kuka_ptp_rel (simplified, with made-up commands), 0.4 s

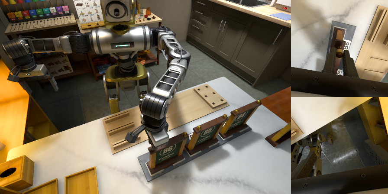R joints 107 103 -84 130 -78 110 -150, 249 -400 1032, 0 0 -100, 0 -100 0, 110. L joints 94 3 -85 38 -91 96 -40, 593 67 1000, 0 0 -100, -97 -26 0, 16. Torso joints 398. Base. Camera 854 4 1512, -70 10 -71, 16 99 -1

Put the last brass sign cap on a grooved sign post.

L: PTP_REL {A1 -1.95, A2 0.47, A3 -0.59, A4 0.95, A5 -0.61, A6 -1.92, A7 0.38}
L: GRIP(0.0)
